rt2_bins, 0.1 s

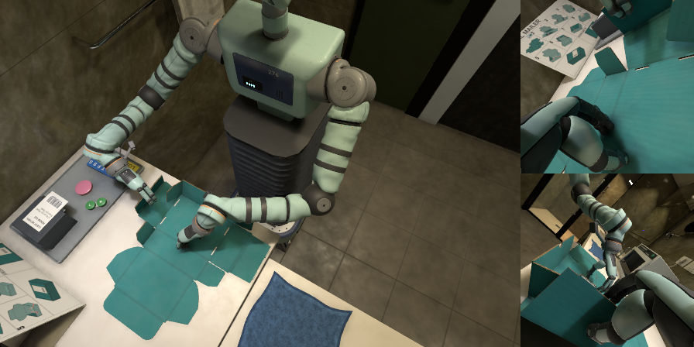R 493 -186 913, 8 31 -95, 24 92 32, 32, tips 12 16 105, 17 61 105, 4 61 105. L 528 -15 835, 0 0 -100, -81 58 0, 34, tips 13 -15 105, 17 -60 105, 3 -61 105. Base. Camera 656 327 1757, -42 -26 -87, -50 87 -2

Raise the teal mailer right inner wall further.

0 128 118 134 124 129 128 166 128 128 128 128 128 128 128 128 128 128 128 128 128 128 128 147 128 128 128 128 128 128 128 128 128 128 128 128
